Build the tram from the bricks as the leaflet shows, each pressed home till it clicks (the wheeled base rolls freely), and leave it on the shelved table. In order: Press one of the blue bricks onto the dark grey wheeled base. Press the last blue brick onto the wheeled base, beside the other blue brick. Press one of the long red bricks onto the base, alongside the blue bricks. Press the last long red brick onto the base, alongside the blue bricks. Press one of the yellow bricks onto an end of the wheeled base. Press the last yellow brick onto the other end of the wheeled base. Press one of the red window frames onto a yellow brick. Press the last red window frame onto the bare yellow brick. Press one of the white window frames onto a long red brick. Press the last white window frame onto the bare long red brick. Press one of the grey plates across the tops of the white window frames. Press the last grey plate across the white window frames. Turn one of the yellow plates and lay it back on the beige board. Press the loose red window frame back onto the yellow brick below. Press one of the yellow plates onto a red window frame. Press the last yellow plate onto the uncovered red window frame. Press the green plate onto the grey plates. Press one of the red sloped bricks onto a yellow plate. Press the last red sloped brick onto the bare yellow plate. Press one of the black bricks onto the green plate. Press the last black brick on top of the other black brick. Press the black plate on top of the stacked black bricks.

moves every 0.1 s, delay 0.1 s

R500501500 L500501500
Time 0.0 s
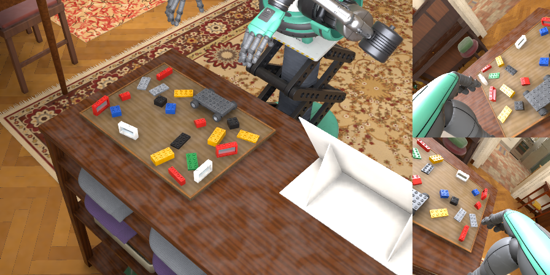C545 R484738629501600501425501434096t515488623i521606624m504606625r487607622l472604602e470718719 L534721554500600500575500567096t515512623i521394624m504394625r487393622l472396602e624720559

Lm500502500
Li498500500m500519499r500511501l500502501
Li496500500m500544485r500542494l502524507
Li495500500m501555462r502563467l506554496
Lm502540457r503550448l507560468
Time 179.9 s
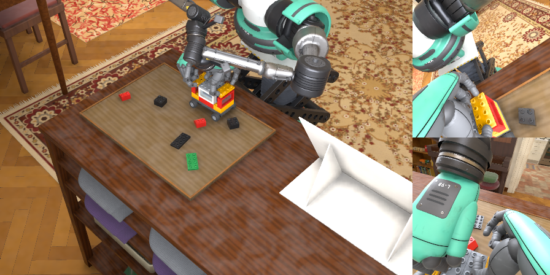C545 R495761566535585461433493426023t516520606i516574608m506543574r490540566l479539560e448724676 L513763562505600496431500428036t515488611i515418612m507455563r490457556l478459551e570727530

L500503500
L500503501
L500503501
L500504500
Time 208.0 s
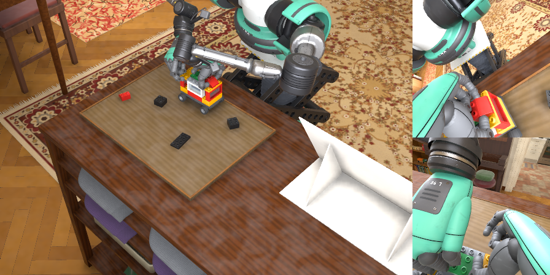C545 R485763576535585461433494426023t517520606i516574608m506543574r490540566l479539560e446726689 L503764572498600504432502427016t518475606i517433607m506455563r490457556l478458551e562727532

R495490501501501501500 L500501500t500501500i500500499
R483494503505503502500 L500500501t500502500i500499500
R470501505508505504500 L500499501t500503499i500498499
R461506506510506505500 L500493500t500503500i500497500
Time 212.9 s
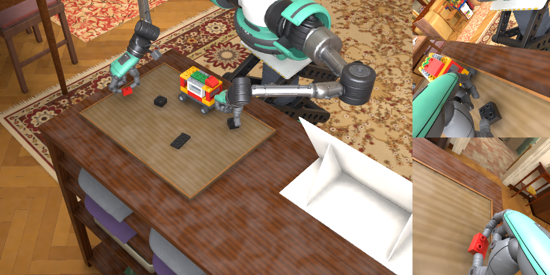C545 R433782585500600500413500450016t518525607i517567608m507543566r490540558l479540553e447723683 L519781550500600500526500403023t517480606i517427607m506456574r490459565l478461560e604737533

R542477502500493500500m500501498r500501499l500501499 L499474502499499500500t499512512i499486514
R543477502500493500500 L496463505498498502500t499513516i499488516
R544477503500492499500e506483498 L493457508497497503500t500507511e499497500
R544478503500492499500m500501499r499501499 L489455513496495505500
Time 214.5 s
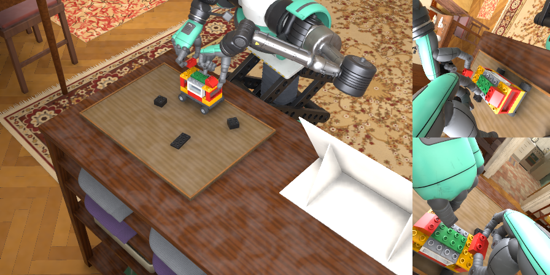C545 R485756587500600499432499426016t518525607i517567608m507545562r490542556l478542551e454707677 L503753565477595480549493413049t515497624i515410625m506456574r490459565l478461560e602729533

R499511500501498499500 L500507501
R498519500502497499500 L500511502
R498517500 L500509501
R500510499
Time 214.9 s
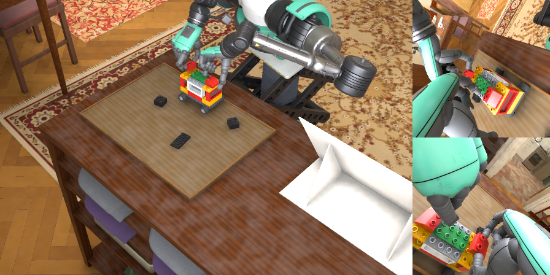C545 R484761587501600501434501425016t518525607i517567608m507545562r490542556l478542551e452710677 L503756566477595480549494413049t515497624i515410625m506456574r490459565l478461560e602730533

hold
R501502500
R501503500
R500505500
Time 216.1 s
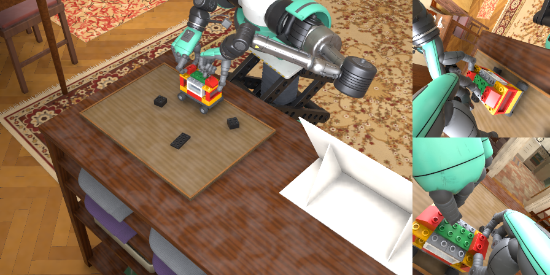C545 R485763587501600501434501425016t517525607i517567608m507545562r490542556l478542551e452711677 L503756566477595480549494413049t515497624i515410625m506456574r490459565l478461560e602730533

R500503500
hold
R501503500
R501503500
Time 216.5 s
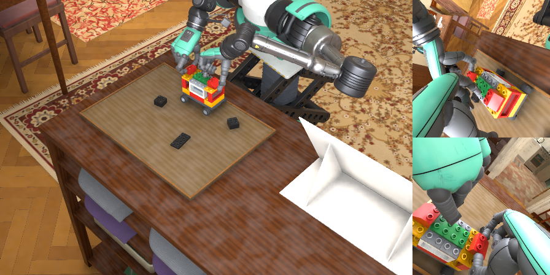C545 R485763587502600499435501424016t517525607i517567608m507545562r490542556l478542551e452712678 L503756566477595480549494413049t515497624i515410625m506456574r490459565l478461560e602730533

R501504500
R500504500
hold
hold
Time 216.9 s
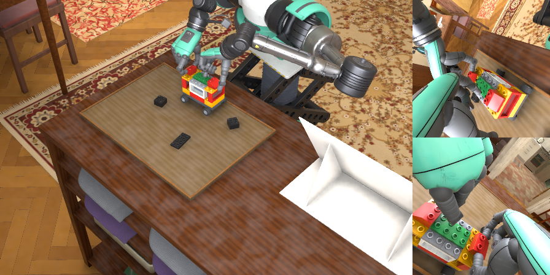C545 R485764586502600499435500424016t517525606i517567608m507545562r490542556l478542551e452712677 L504756566477595480549494413049t515497624i515410625m506456574r490459565l478461560e602730533

R500500501e501495503
R500498500t498505498r500501499
R503498498
R505499496
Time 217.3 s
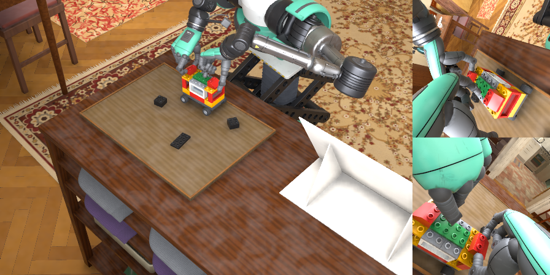C545 R485763587502600499435501424016t517525607i517567608m507545562r490542556l478542551e452711678 L503756566477595480549494413049t515497624i515410625m506456574r490459565l478461560e602730533

R503502497
R501503498
R501503499
hold
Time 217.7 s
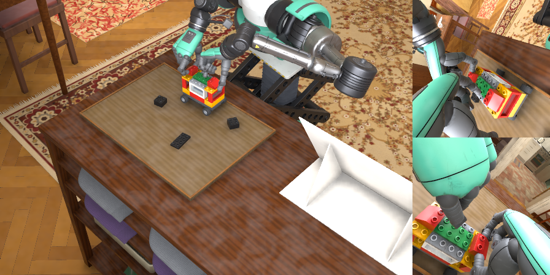C545 R486763585502600499435501424016t516525607i517567608m507545562r490543556l478542551e453711676 L504756566477595480549494413049t515497624i515410625m506456574r490459565l478461560e602730533

R501503500
R500504500
hold
hold
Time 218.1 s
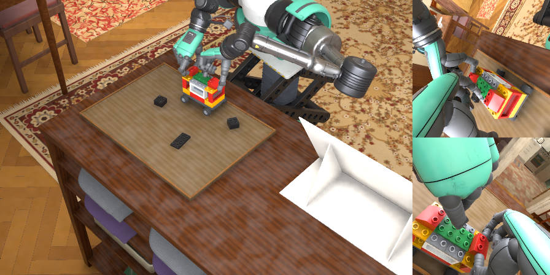C545 R487763585502600499435500424016t516525606i517568608m507545562r490543556l478542551e453711675 L504756566477595480549494413049t515497624i515410625m506456574r490459565l478461560e602730533

R500504500t501505498
R500503500
R500499501
R500497501500502500500
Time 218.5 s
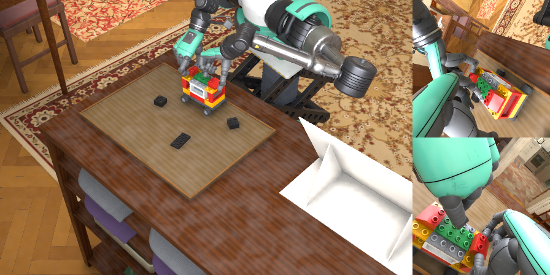C545 R487763585502600499435500424016t516525606i517568608m507545562r490543556l478542551e453711675 L504756566477595480549494413049t515497624i515410625m506456574r490459565l478461560e602730533

R500498500499504500500
R501501500499505500500
R501503500
hold
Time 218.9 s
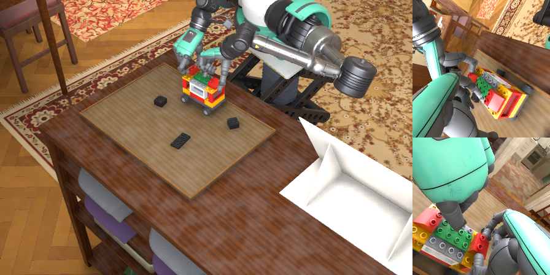C545 R487763585502600498431500428016t517525606i517567608m507545562r490543556l478542551e453710674 L504756566477595480549494413049t515497624i515410625m506456574r490459565l478461560e602730533

R501503500
hold
R501504500
R500504500
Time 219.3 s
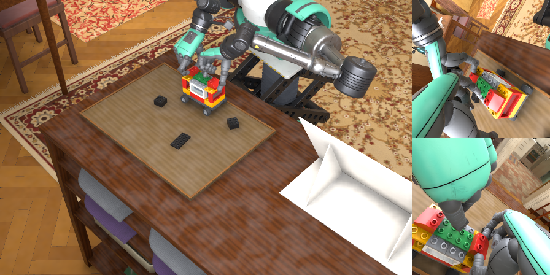C545 R487763585502600498431500428016t517525606i517567608m507545562r490543556l478542551e453710674 L503756566477595480549494413049t515497624i515410625m506456574r490459565l478461560e602730533

hold
hold
hold
R500500500
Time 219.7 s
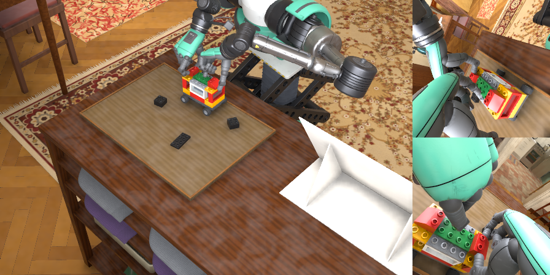C545 R487764585502600498431500428016t516525606i517568608m507545562r490543556l478542551e453710674 L504756566477595480549494413049t515497624i515410625m506456574r490459565l478461560e602730533

R500497500
R500497500499499499500
R500499500498499498500
R499502501498499499500
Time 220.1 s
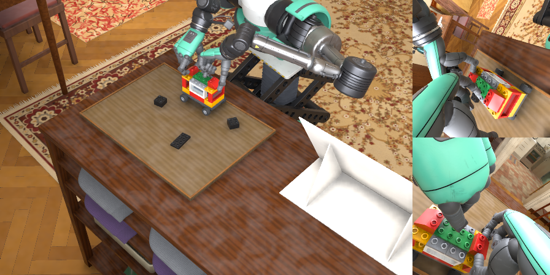C545 R487763585503600497431500427016t516525606i517568608m507545562r490543556l478542551e453710675 L503756566477595480549494413049t515497624i515410625m506456574r490459565l478461560e602730533

R499503500
hold
R501502499
R501503500
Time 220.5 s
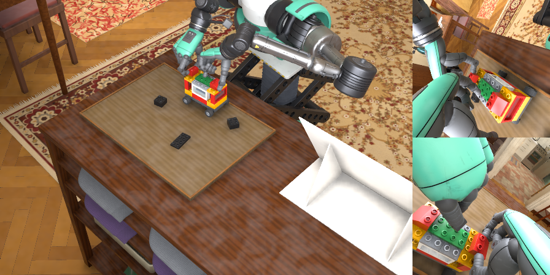C545 R487763585504600496432499427016t517525606i517568608m507545562r490543556l478542551e452711676 L503756566477595480549494413049t515497624i515410625m506456574r490459565l478461560e602730533

R501504500
hold
R500504501
hold
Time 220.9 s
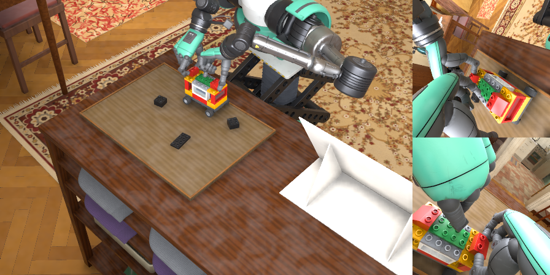C545 R487764585504600495432499427016t517525606i517568608m507545562r490543556l478542551e452711675 L504756566477595480549494413049t515497624i515410625m506456574r490459565l478461560e602730533

hold
hold
hold
R501500500
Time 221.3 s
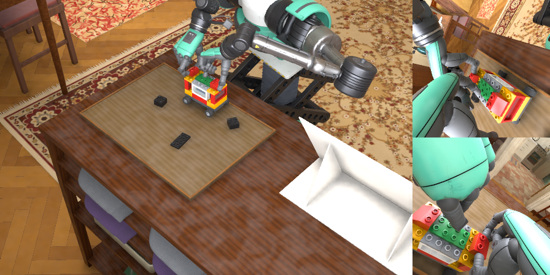C545 R487764585504600495432499427016t517525606i517568608m507545562r490543556l478542551e452712675 L504756566477595480549494413049t515497624i515410625m506456574r490459565l478461560e602730533

R501498500e503494500
R503498497
R505500496499499500500
R504502497
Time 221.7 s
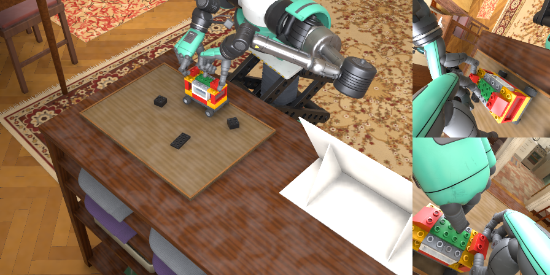C545 R488763584504600495432499426016t517525606i517568608m507545562r490543556l478542551e453710675 L503756566477595480549494413049t515497624i515410625m506456574r490459565l478461560e602731533

R502503499
R501503499
hold
R500503500
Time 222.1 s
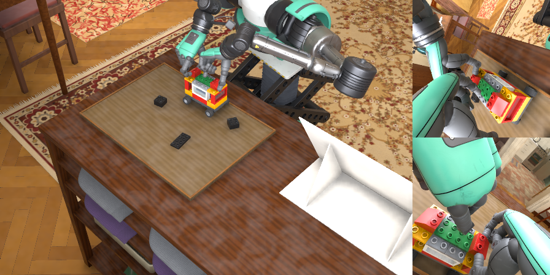C545 R489763583504600495433499426016t517525606i517568608m507545562r490543556l478542551e453711674 L503756566477595480549494413049t515497624i515410625m506456574r490459565l478461560e602730533

R500505500t501504499
hold
hold
R500500500
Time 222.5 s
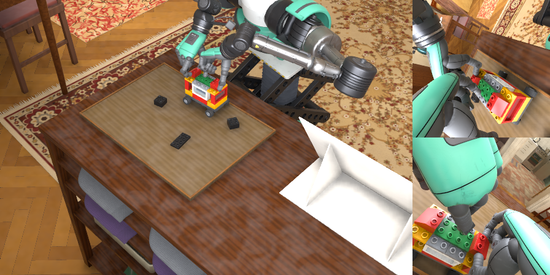C545 R489764583504600495433498426016t517525606i517567608m507545562r490543556l478542551e453711673 L504756566477595480549494413049t515497624i515410625m506456574r490459565l478461560e602730533

R500498501
R500498501
R500499501499500500500
R500502500
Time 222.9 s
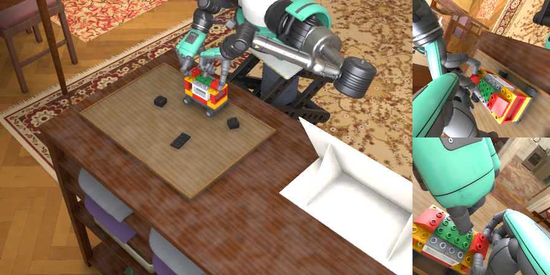C545 R489763583504600495433499426017t518525607i517567608m507545562r490543556l478542551e453711674 L503756566477595480549494413049t515497624i515410625m506456574r490459565l478461560e602731533

hold
R500503500
R501503500
R501503500
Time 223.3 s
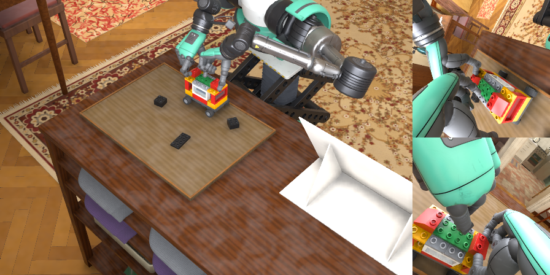C545 R489763583504600494433498426017t518525607i517567608m507545562r490543556l478542551e453711674 L503756566477595480549494413049t515497624i515410625m506456574r490459565l478461560e602730533

R500504500
R500504500
hold
hold
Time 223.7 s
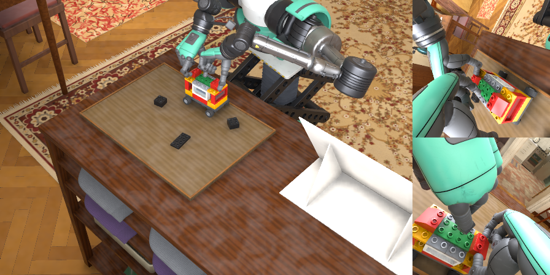C545 R489764583504600494433498426017t517525607i517567608m507545562r490543556l478542551e453711674 L504756566477595480549494413049t515497624i515410625m506456574r490459565l478461560e602730533

L508501493500499500500
Rt501510496i502489495m500500501r500500501 L515502487500498500500
Rt501516494i503484493 L512503490
Rt501516493i503483492 L504504496
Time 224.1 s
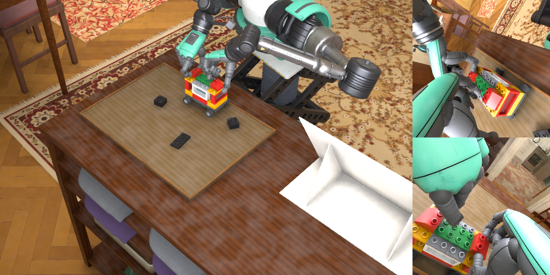C545 R489764583504600494433498426016t518525607i518567608m507545563r490543556l478542551e453711674 L507756562477595479551494414049t515497624i515410625m506456574r490459565l478461560e606732534

Rt501517493i503482491r500500499 L500505499
R499505500 L499506500
R500507500 L500507500
R500510500 L500508500
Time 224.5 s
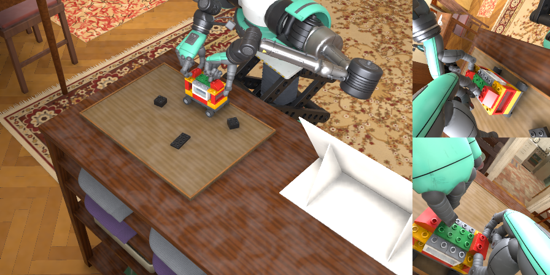C545 R489764583504600494433498426016t518525607i518567607m506545563r490543556l478542551e453711674 L508758562477595479551494414049t515497624i515410625m506456574r490459565l478461560e607733534

R500512500
R500512500 Li501501500
R499512500 L499504499
R499512500
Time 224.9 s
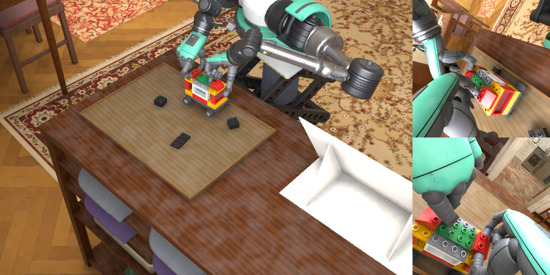C545 R489765583504600493433497426016t518525606i517568608m506545563r490543556l478542551e453712673 L508759562476595479551494414049t515497624i514410625m506456574r490459565l478461560e608734534

R499512500501500500500
Li502501500
hold
hold
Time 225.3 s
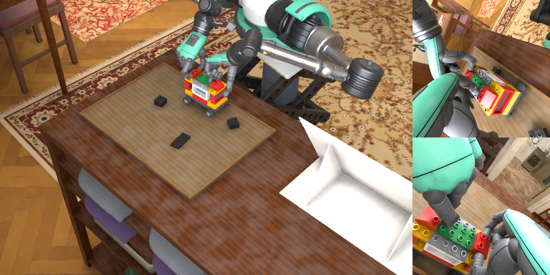C545 R489765583503600493433497426017t518525605i517568607m506545563r490543556l478542551e453712673 L508759562476595480551494414049t515497624i514410624m506456574r490459565l478461560e608734534

R499507500 L500499499
R499503500t500513496i502486494 L500494499i502502501
R499501500t500504499i501495499 L499488499
R499501500t500499499i500501500e502495501 L500484499i500501500
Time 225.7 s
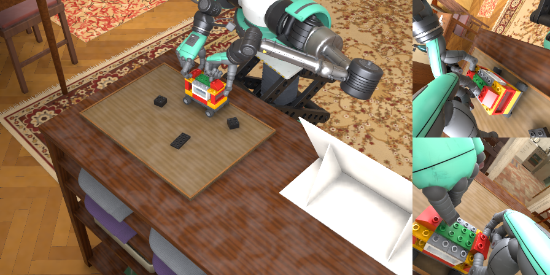C545 R489765583504600494433498426016t517525606i517567608m506545563r490543556l478542551e453712673 L508757562477595479551494414048t515497624i516411625m506456574r490459565l478461560e607733534

R500500500t500498500 L503484498501502498500i499499500
R500499500t500498499i500502500 L505487494502504495500t500499499i499502496
R500493499t500497500i500503500 L510494487505507492500t500494493i499508487
R500486500 L514500483507510490500t501489485i501511484
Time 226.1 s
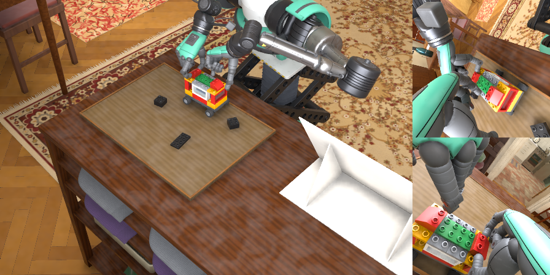C545 R489764583503600494433498426020t518523605i517569608m506545563r490543556l478542551e453711674 L510750560481597482547493412046t515496623i515413623m506456574r490459565l478461560e605731534

R500481500500499500500t500498500 L516508481508511489500t501490485i501509488
R499480500500497500500t499499500i499502500m500499505r500500503l500499501 L516515481508511489500t501490490i501503495e493498498
R496487499500492501500m500500506r500499504l501498505 L514521484507510490500t500496496i500502499e495500497
R492496498500486501500t499500501m500500506r500498507l500499504 L511525488505508493500i500502499e497502498
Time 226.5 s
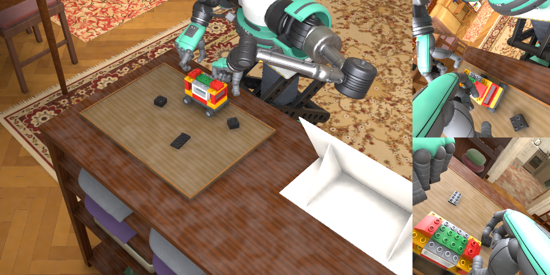C545 R488756583503600494436498423023t517521605i517572608m507544566r490542557l478541552e454709675 L517754552495600496531498405027t517482608i516424608m506456574r490459565l478461560e603731533

R489503498500483501500i500501500m500500505r500499504l500499503 L506528493503504496500t500499499e499504498
R488503497500482501500m500499505r500500503l500500502 L501526497501501498500t500496499i501505499m500500499r500500499l501499499
R489504497500481501500r500500502 L500523500t500500499i500501500m500500501r500501501l501500500
R490504497500481502500r500500502l501500502 L500518501t500497499i500504499m500500499r500500499l500500499
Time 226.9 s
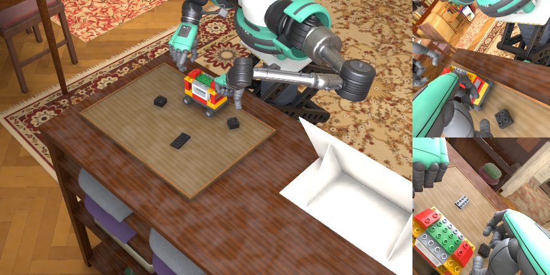C545 R484756582503600495457497410023t516521606i517573608m506544573r490541563l478540556e451713680 L519765549500600500525500403022t516479606i517428607m506456574r490459565l479461559e603733533

R490506498500481502500r500500502 L500510501t500501500i500498500m500500501r500500501l500500501
R489507498500481501500l500500502e495511509 Li500498501
R488509497500481501500r500499501e496511506 Lt500501501
R489511497500481501500r500499501l500500501e496513504 L500501500
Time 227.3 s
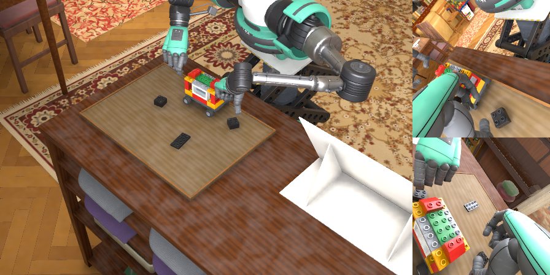C545 R479758580502600496485497401023t516521606i517573608m506544574r490541565l478540559e448719684 L519768550500600500525500403023t516480606i517427608m506456574r490460566l479461560e603734533

R489512497500481501500
R489512497500481501500
R490513498500481501500
R490513498500481501500
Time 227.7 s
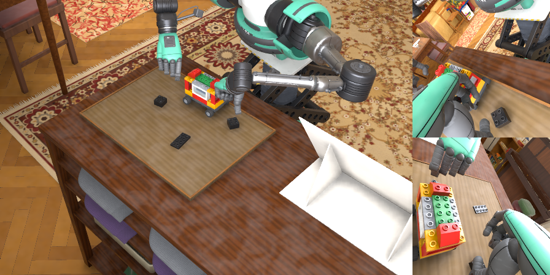C545 R474763579502600497514497401023t516521606i517573608m506544574r490540566l478540559e446726685 L519768550500600500526500403023t516480607i517426608m506456575r490459566l479461560e603734533

R489512497500481501500
R489513497500481501500
R489513497500481501500
R489513497501481502500e502508487
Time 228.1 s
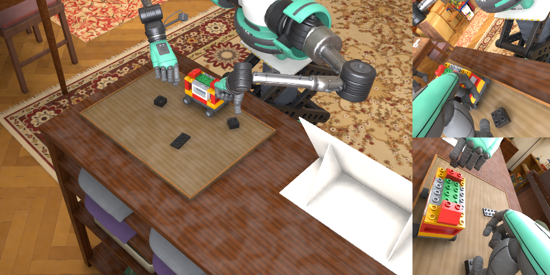C545 R470768578502600498542497409023t516521606i517573608m506544574r490540566l478540559e445733683 L519768550500600500526500403023t516480607i517426608m506456575r490459566l479461560e603734533

R490513497501481502500e502507486
R490513497500481501500e503508485
R489514497500481500500
R489513497500481501500
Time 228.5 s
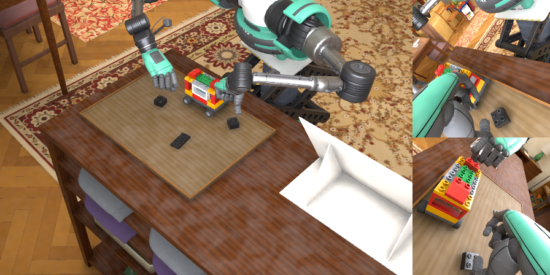C545 R465773577501600499566499425023t516521606i517573608m506544574r490540566l478540559e446738677 L519768550500600500526500403023t516480607i517426608m506456575r490459566l479461560e603734533

R490515498501482501500
R491513498501484501500
R495513499500489501500
R497511499500495501500
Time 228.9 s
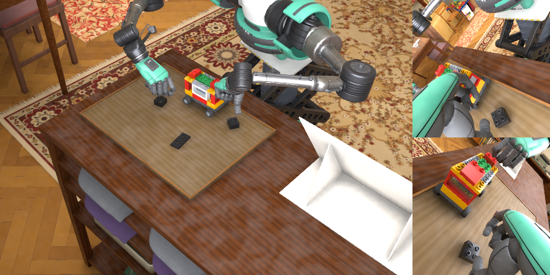C545 R461779576500600500583500444023t516521606i517573608m506544574r490540566l478540559e449741669 L519768550500600500526500403023t516480607i517426608m506456575r490459566l479461560e603734533

R499507500
hold
hold
hold
L500512499
